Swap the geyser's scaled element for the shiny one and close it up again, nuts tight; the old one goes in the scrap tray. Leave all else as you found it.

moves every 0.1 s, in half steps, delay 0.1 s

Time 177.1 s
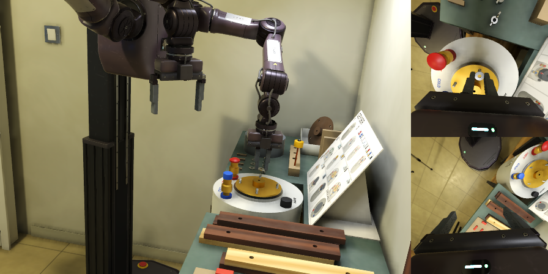C518 R486570512500600499588501547110e418488486 L555634580500600501600500496020e560528644

hold
hold
hold
hold
L501504504
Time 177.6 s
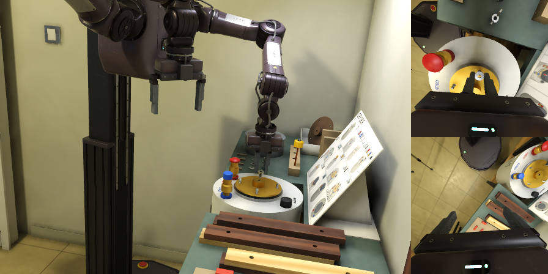C518 R486570512500600499588501547110e418488486 L555636580500600500600500496020e559529644

L501508504
L498510502
L498508502
L498504502
hold
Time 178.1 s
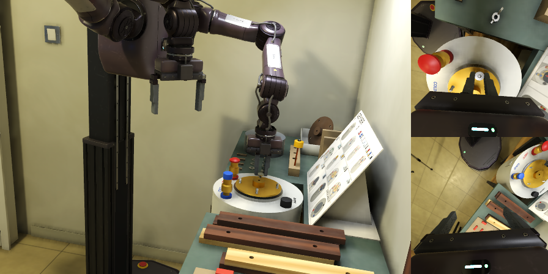C518 R486570512500600499588501547110e418488486 L555638580500600500600500496020e559530643

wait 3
L499498504
L499498506
hold
hold
L498508502
